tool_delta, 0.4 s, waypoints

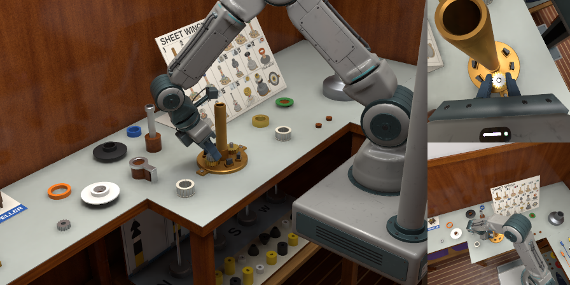R -36 763 1313, 42 87 25, 51 0 -86, 28. Base. Camera 806, -2 49 87, 100 4 0

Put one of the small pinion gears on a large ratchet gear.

R500500502499499501515 B500500500
